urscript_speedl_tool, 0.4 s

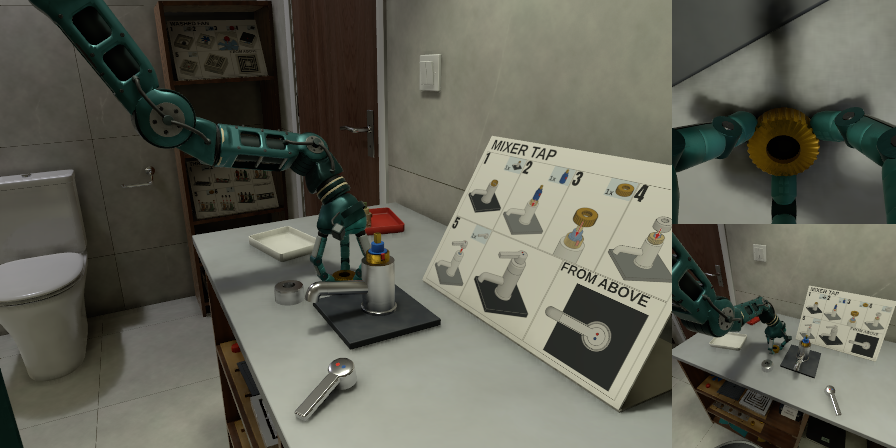R -2 393 887, 0 100 0, -83 0 56, 41, tips 0 -29 152, 25 14 152, -25 14 152. Camera 1229, -1 31 95, 100 4 0

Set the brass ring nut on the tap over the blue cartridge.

speedl(in_tool([0.002, -0.005, -0.091, 0.00, 0.00, 0.00]), a=5)
rq_move(210)
set_thumb([0.000, -0.007, 0.000])
set_index([0.005, 0.003, 0.003])
set_middle([-0.008, 0.003, 0.005])
